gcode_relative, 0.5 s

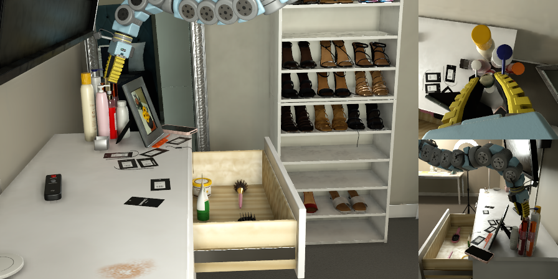R 808 -214 398, 33 15 -93, 42 -91 0, 22. Base. Camera 527 1679 708, -3 -96 -27, -100 3 -2

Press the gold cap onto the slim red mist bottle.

G91 G1 X0.3 Y-0.5 Z-8.1 A-0.3 B0.0 C10.1 S3.2
